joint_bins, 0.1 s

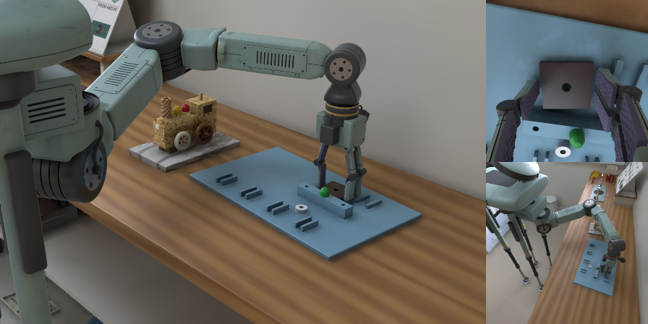R joints -36 106 90 95 73 89 -68, 744 -110 32, 0 0 -100, 17 -99 0, 64. Torso joints 617. Base. Camera -169 -967 632, 56 72 -41, 79 -62 1

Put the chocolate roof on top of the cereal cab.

128 128 128 128 128 128 128 136 128 128 128 128
